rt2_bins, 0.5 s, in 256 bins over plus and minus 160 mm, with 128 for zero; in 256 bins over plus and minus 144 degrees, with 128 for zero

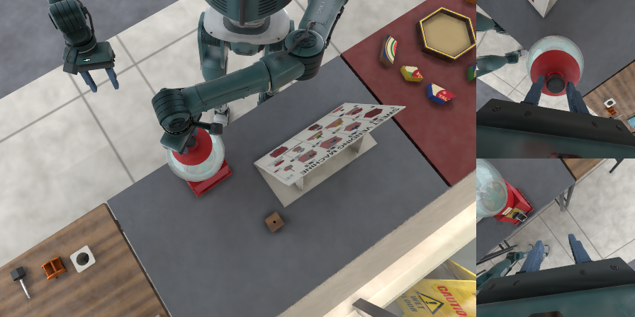R 365 -359 327, 33 8 -94, 26 -96 1, 49. L 504 -102 347, 1 2 -100, 95 -31 0, 43. Base. Camera 734 52 1145, -24 -3 -97, -11 99 0

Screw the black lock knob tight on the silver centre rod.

0 128 128 128 128 128 128 141 128 128 128 128 128 129 189 128 128 128
